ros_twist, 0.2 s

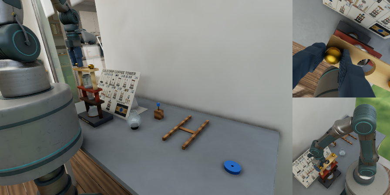R 354 115 336, 0 1 -100, 0 -100 -1, 31. Base. Camera -196 -686 423, 79 51 -34, 52 -85 -7

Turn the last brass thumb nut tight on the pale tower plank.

twist: {linear: {x: 0.001, y: 0.006, z: 0.000}, angular: {x: 0.01, y: 0.00, z: 0.04}}
gripper: {position: 0.020}
cmd_vel: {linear: {x: 0.000, y: 0.000}, angular: {z: 0.00}}
